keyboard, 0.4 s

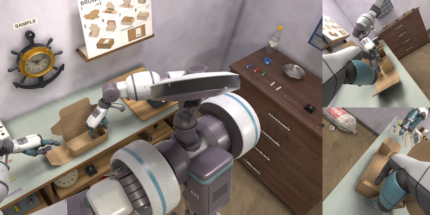R -194 1343 1002, 6 100 4, -75 7 -66, 26, tips 21 25 153, 22 86 154, 9 56 79. L -423 1272 815, 27 94 23, -71 35 -61, 0, tips 44 -96 117, 40 -136 150, 8 -50 80. Base. Camera 1367, 8 74 67, 99 -11 0

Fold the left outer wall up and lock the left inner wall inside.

R> x15 thumb -1 -8 2 index -1 7 1 L> d18 f3 w10 i5 l6
